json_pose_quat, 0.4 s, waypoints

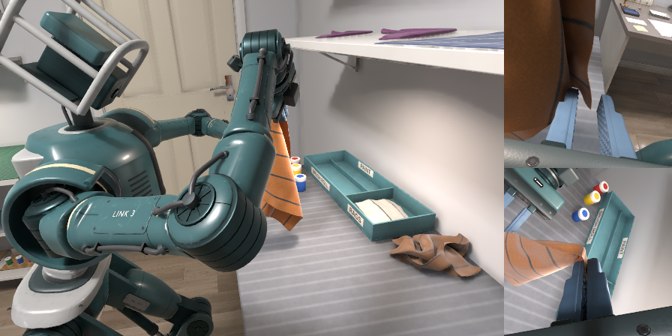R 450 -27 328, 28 68 -67, 49 51 71, 2. L 380 10 134, -6 -95 -31, -100 6 -1, 21. Base. Camera 303 -709 498, 10 92 -39, 99 -13 -7
{"right": {"position": [0.450, -0.027, 0.328], "rotation": [0.024, 0.291, 0.867, 0.403], "gripper": 0.002}, "left": {"position": [0.380, 0.010, 0.134], "rotation": [0.425, 0.553, -0.592, 0.405], "gripper": 0.021}, "base": [0.000, 0.000, 0.000]}

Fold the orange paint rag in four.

{"right": {"rotation": [0.024, 0.291, 0.868, 0.403], "gripper": 0.000}, "left": {"position": [0.378, 0.007, 0.135], "rotation": [0.393, 0.600, -0.540, 0.440]}}
